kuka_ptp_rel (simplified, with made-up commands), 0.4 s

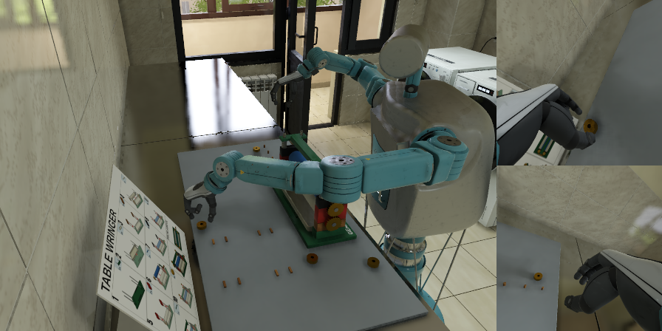R joints 117 96 -83 131 79 -69 53, 447 -375 184, 18 21 -96, 97 -21 14, 36, tips 15 22 125, 21 72 125, 4 72 125. L joints 104 27 -101 55 88 -49 17, 723 204 52, 0 0 -100, -97 26 0, 27, tips 15 -18 125, 15 -76 126, 7 -43 74. Torso joints 240. Base. Camera 560 1052 713, 2 -87 -50, -100 -1 -2

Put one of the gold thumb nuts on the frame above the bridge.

R: PTP_REL {A1 0.01, A2 0.10, A3 0.00, A4 0.03, A5 0.04, A6 0.02, A7 -0.07}
R: GRIP(35.5)
L: PTP_REL {A1 -2.17, A2 0.18, A3 -0.10, A4 0.13, A5 -1.40, A6 1.97, A7 0.60}
L: GRIP(26.5)
